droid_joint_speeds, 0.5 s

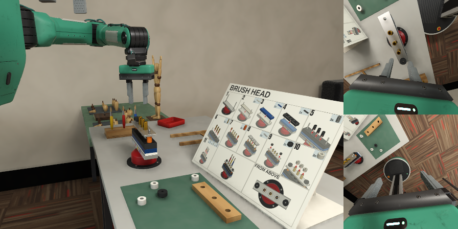R joints 98 38 -59 123 -63 115 -87, 396 -152 453, 0 0 -100, 0 -100 0, 110. L joints 92 74 -97 131 86 -85 -43, 423 332 207, 1 0 -100, -98 18 -1, 41. Torso joints 685. Base. Camera 574 -591 381, -4 97 -24, 100 4 -1

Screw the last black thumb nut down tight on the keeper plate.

[0.00, 0.00, 0.00, 0.00, 0.00, 0.00, 0.00, 0.00, -0.04, -0.32, 0.05, -0.06, 0.00, -0.02, 0.99, 0.63, 0.000, 0.000, 0.000, 0.000]
